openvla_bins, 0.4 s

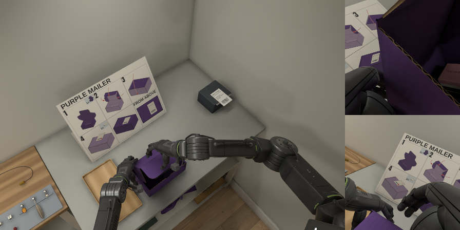R -59 162 957, -35 67 65, -70 -65 30, 52, tips 12 7 105, 20 72 105, 5 72 105, -8 34 56, -18 33 50. L -147 229 1087, 26 35 90, 11 92 -39, 81, tips 13 10 103, 18 -90 104, 3 -90 105, -11 -90 102, -24 -88 85. Base. Camera 1101, 2 -56 -83

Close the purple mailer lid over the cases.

139 150 137 183 92 153 165 128 128 128 128 128 128 128 128 128 128 128 128 128 128 128 128 128 128 128 128 128 255 128 128 128 128 128 128 128 128 128 128 128 128 128 128 128 128 128 128
